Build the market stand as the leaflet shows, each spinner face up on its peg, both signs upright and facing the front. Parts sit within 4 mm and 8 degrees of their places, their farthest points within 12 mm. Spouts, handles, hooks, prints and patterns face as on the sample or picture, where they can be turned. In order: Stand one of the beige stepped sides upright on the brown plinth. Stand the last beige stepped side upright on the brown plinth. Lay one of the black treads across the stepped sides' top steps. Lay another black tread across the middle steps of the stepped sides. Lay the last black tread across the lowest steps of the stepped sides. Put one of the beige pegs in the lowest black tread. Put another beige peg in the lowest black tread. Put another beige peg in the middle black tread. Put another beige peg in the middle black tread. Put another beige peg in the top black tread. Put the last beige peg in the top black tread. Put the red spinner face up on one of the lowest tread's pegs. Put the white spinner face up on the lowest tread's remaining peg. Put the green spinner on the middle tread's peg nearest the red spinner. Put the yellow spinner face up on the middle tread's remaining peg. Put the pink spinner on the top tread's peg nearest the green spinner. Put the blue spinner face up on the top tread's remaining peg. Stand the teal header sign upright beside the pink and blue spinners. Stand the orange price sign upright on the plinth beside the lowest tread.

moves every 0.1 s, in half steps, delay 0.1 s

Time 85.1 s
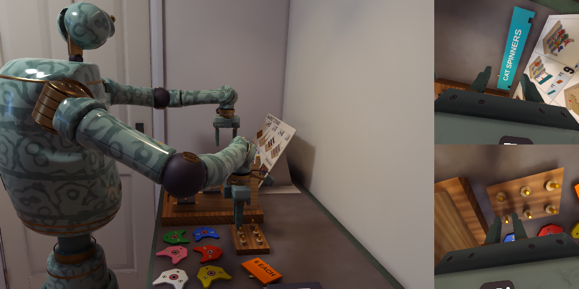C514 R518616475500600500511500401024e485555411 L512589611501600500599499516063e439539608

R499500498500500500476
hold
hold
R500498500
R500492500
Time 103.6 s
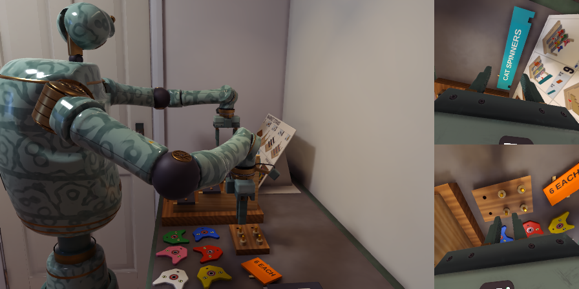C514 R519607464500600500511500401023e482552401 L512589611501600500599499516063e439539608

R498500501
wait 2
R498498501
hold
R498500501
R499508498
R499518498
R500526500
R498532501
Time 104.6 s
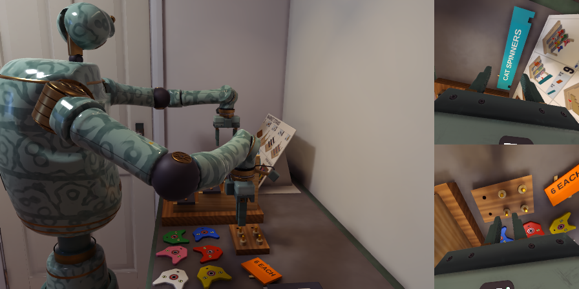C514 R519609464500600500511500401023e482553402 L512589611501600500599499516063e439539608

R499528498
R499522498
hold
hold
R498500501
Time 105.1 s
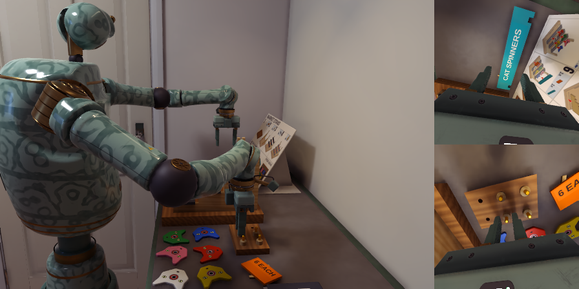C514 R519615464500600500511500401023e481557402 L512589611501600500599499516063e439539608

hold
R500500500500500500476
hold
hold
R497500499
R497498499
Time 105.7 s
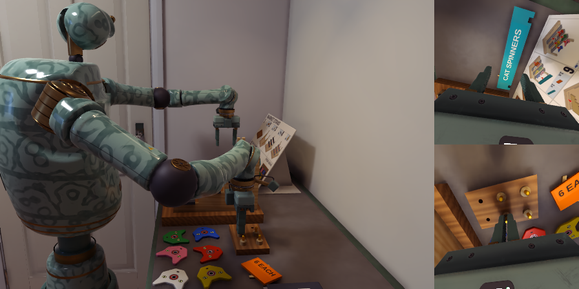C514 R519616464500600500511500401005e481557403 L512589611501600500599499516063e439539608

R497486499
R500468500
R500450500
R500434500
R500412500
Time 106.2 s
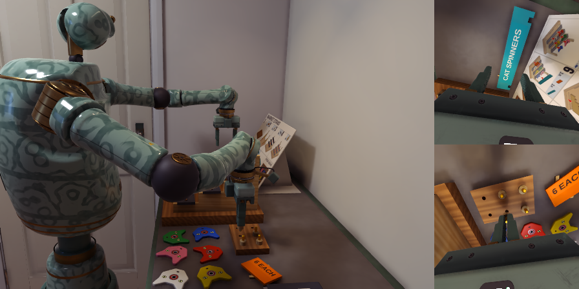C514 R519608464500600500511500401005e482554402 L512589611500600500599499516063e439539608

R497394502
R494386509500498500500
R491390523500496500500e521440518
R480414555498490501500
R470442583498482501500
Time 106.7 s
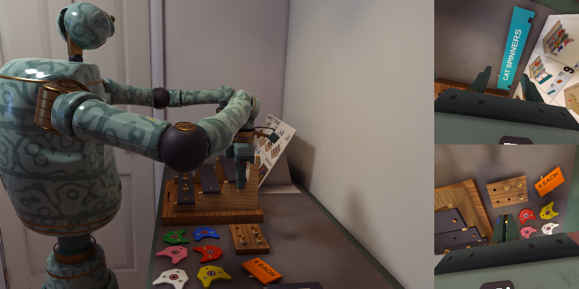C514 R518581468501600500513500401005e486539402 L512589611501600500599499516063e439539608

R463472603500478500500
R460490613500478500500e525496593
R456500618500478500500e519504601
R457500619502476499500e512502606
R457498619503476501500e504502608
